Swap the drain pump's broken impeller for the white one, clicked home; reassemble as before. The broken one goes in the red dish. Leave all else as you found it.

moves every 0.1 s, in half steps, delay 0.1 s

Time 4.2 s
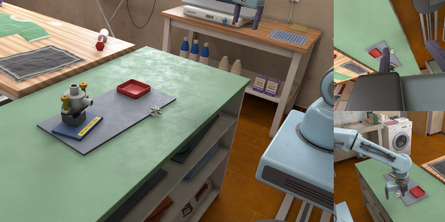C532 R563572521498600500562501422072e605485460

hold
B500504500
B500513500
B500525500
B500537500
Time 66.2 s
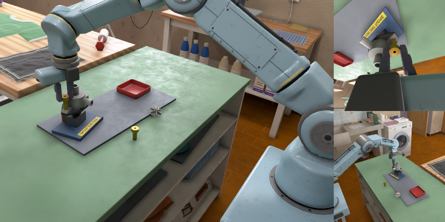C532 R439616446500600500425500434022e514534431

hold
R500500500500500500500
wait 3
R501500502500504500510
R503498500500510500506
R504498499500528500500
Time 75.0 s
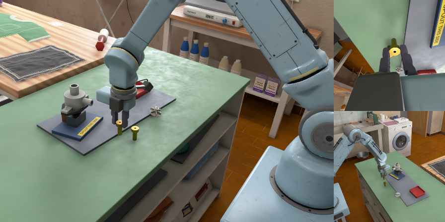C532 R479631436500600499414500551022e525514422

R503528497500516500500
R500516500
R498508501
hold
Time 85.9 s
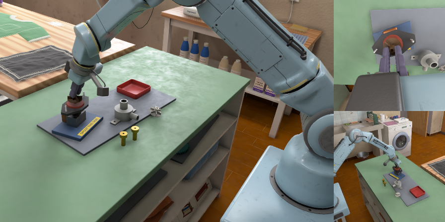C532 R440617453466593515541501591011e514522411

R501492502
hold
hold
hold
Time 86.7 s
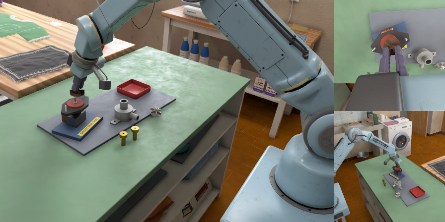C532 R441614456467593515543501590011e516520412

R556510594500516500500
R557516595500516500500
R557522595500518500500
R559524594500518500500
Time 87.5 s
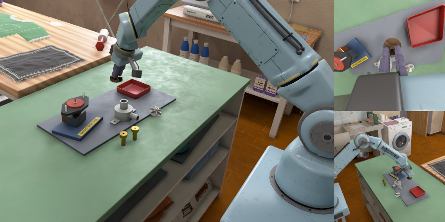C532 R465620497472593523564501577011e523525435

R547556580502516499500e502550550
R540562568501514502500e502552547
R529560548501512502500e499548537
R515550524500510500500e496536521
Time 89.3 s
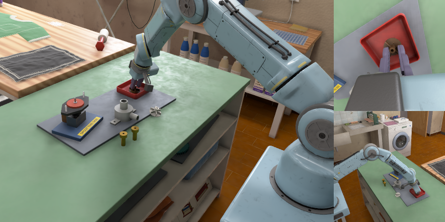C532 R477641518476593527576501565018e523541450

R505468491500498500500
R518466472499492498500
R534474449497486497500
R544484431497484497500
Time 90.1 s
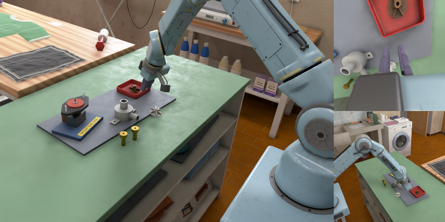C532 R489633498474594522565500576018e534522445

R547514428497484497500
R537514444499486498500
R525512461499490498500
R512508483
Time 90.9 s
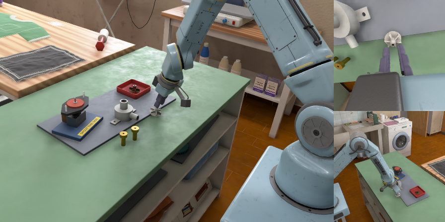C532 R501637481473595516554500584018e544516447

R494524505501500502500
R494528508
R496524508
R497514505
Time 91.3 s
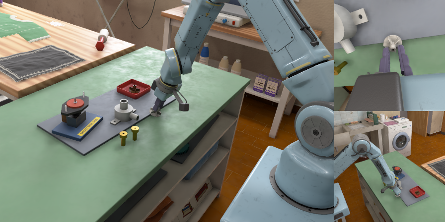C532 R500641482473595517554500584018e543519450

hold
hold
hold
hold
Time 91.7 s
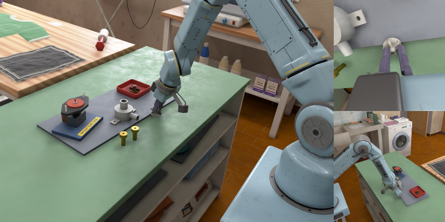C532 R500642483473595517554500584017e543521451

R500500500501500502483
hold
hold
hold
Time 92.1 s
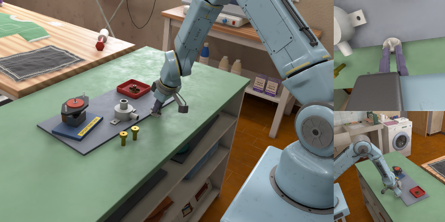C532 R500642483472594517554500584012e543521451

hold
hold
R500492500
R499476498499498498500
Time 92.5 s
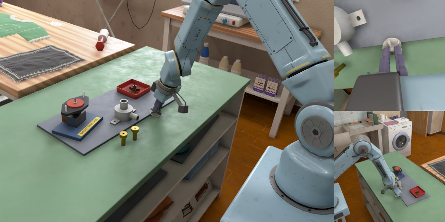C532 R500642483472594517554500584011e543521451

R488458494496498495500
R469442487494496492500
R449436475494496489500
R431440466494494489500
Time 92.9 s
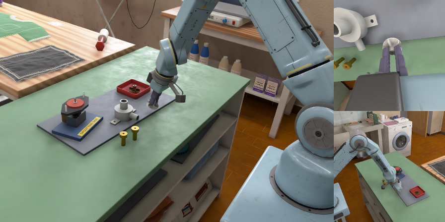C532 R495632481476596514552501585011e541516444

R420450462494494489500
R416460463494496489500
R412466461493496488500
R410472460493494488500
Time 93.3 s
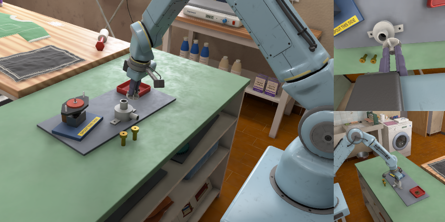C532 R480623473482598509549500587011e529514427

R410474460494494489500e446530456
R409476458494494489500e446538462
R408482457496494488500e450546474
R409486458496494488500e452554482
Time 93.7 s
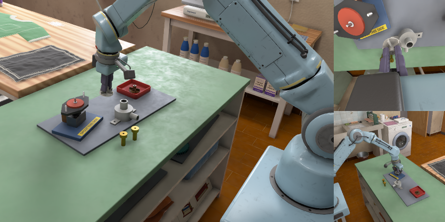C532 R459616463492600504545500589011e518520418

R413490460494496489500e451560488
R429496467494496492500
R452504480496498495500
R476512489497498497500
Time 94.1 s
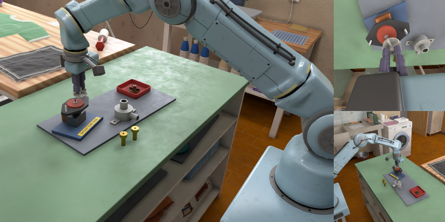C532 R442614455500600500542500591011e508532415

R492514496
hold
hold
hold
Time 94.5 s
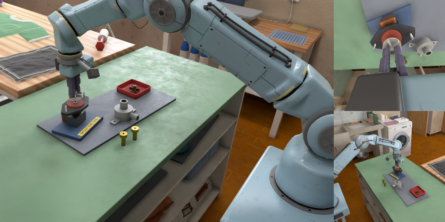C532 R440617454501600499541500591011e505536415

hold
R498502501
R498504501
R500506500
R500508500
R500510500
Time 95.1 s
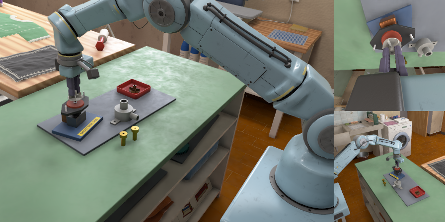C532 R440617454501600499541500591011e505537415

R500510500
R500508500
R500510500
R501510502
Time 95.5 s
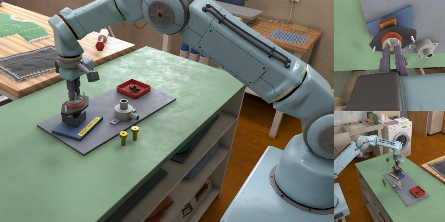C532 R440619454500600499541500591011e505538416

R501508502
hold
hold
R500508500
R502512499
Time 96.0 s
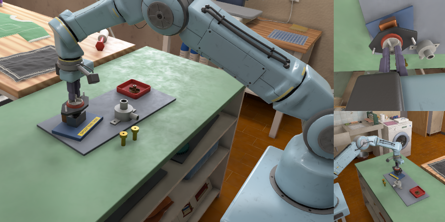C532 R440621454500600499541501591011e505538416

R502516499
R502522499
R500526500
R503530500
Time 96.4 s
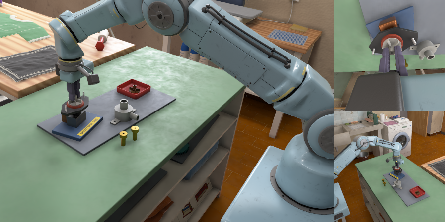C532 R440621454500600500541500591011e504538416

R503534500
R503538500
R503540500
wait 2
R503528500
R503518500
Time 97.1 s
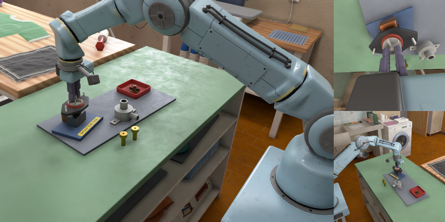C532 R440621454499600500541500591011e504538416

R503508500
R503498500
hold
R503496500
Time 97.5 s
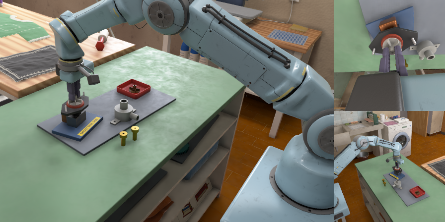C532 R440621454499600500541500591011e505538416

hold
hold
R500500500500500500500
hold
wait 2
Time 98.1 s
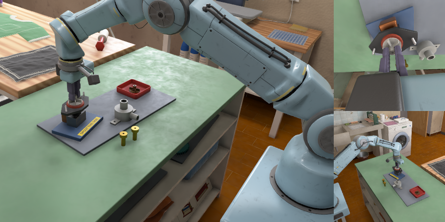C532 R440621454499600500541501591011e505538416

R500500500500500500500
hold
hold
hold
R500500500500500500519
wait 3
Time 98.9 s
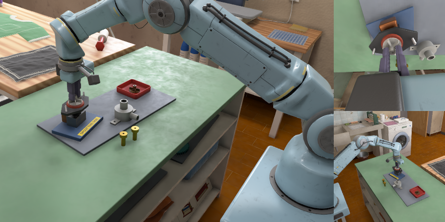C532 R440621454498600500541501591018e505537416

hold
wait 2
R500496500500500497500
R500490497
R504476499500502500500
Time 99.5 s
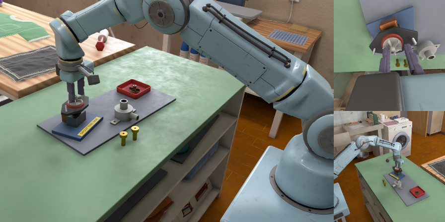C532 R440621454499600500541500591030e505538416

R514468504501504504500
R538478518506508511500
R562498529510510518500
R577514535512512521500
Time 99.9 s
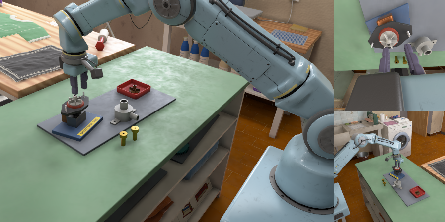C532 R443616455496600502544500590030e509531415

R586526539513514523500
R590534540515516524500
R587534540515516524500
R567530531514512520500
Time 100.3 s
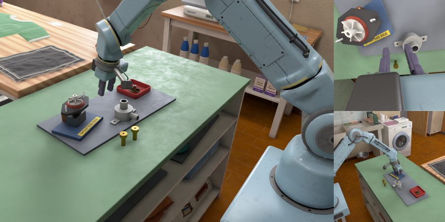C532 R461621464479597512553500585030e520518418

R546524522510508512500
R524514511505504506500
hold
hold
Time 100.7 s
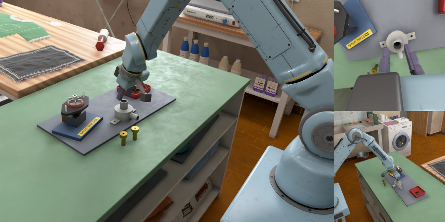C532 R472626469470593521559501581030e526514425

hold
R498514501
R498524504
R498530504
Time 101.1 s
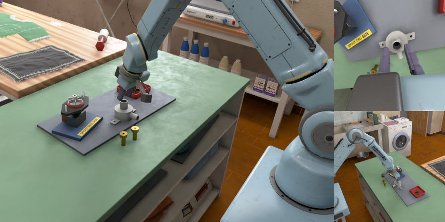C532 R472626469470593521559501581030e526515425

R501526502
R501526502
R501524502
R500514503
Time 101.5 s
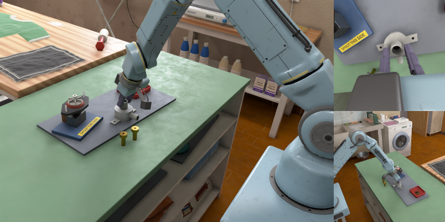C532 R472633469470593521559501581030e524519429

hold
hold
hold
R502500499500500500489
hold
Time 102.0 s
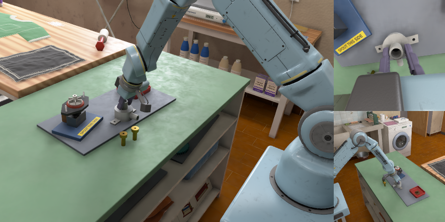C532 R472635470470593521559501581030e524520430

R500500500
hold
hold
R500500500500500500493
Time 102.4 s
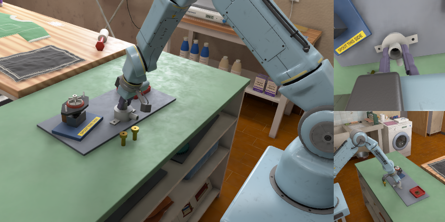C532 R472635470470593521559501581024e524520430

R500490500
R500470500500498500504
R492446496501496502500
R481422490501492502500
